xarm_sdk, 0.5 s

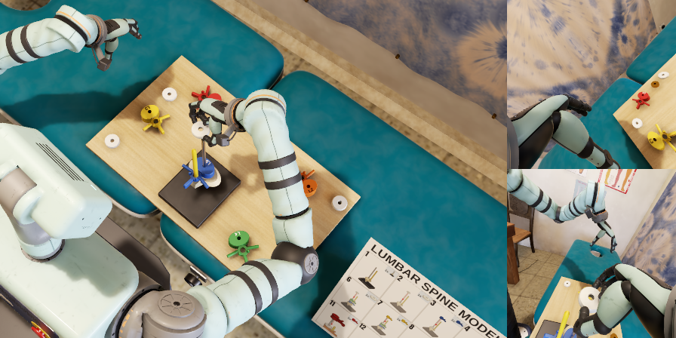R 416 8 1032, -41 15 -90, 33 94 1, 21, tips 14 15 91, 14 61 92, 5 37 58. L 470 275 1007, 0 0 -100, -100 0 0, 81, tips 13 10 103, 18 -89 104, 3 -89 105. Camera -39 -423 2339, 33 21 -92, 62 -78 4
right.set_servo_cartesian([415.9, 8.3, 1032.1, 179.6, -25.7, 161.0])
right.set_gripper_position(218)
right.move_thumb(13.7, 15.4, 90.9)
right.move_index(13.8, 60.6, 91.5)
right.move_middle(5.2, 36.7, 58.1)
left.set_servo_cartesian([470.1, 275.3, 1006.7, -180.0, -0.2, -89.9])
left.set_gripper_position(850)
left.move_thumb(12.8, 10.3, 103.3)
left.move_index(17.8, -89.0, 104.3)
left.move_middle(3.5, -89.5, 105.3)

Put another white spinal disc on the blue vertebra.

right.set_servo_cartesian([417.8, 5.4, 1023.9, 180.0, -25.6, 161.6])
right.set_gripper_position(198)
right.move_thumb(13.5, 16.3, 90.5)
right.move_index(13.9, 58.4, 91.0)
right.move_middle(5.2, 36.7, 58.9)
left.set_servo_cartesian([470.3, 275.5, 1006.7, -179.9, -0.1, -89.9])
